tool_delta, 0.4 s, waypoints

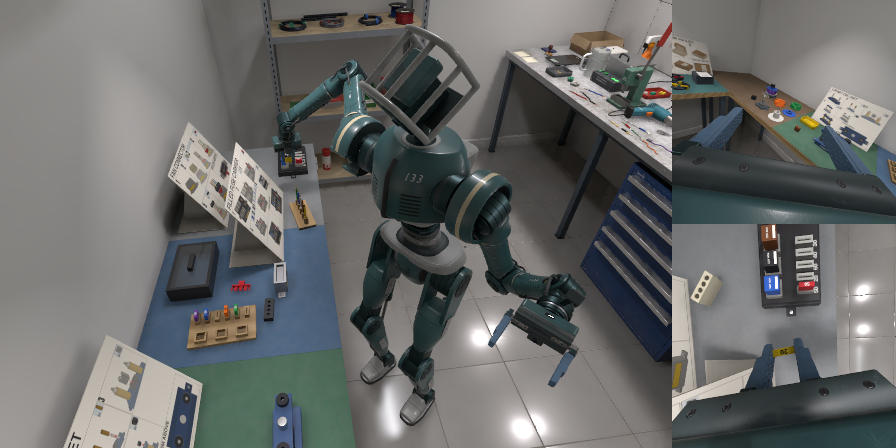R -237 883 1464, -10 94 33, 96 0 28, 28. L 334 719 420, -68 7 -73, -73 -5 68, 110. Base. Camera 1029, -3 65 76, 100 4 0

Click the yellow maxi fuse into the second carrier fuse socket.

R589553553492511515492 L501500500 B500500500
